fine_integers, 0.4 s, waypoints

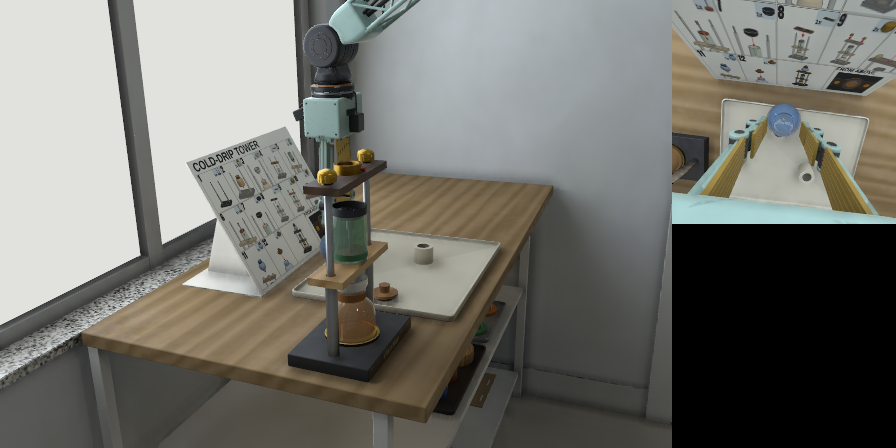R 1060 -86 134, 0 0 -100, -1 -100 0, 64. Camera 481 1164 546, 40 -86 -31, -91 -41 -3
106011,-8597,13439,-31412,121,53,6442

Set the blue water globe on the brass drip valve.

105936,-8528,11328,-31411,96,1,6443
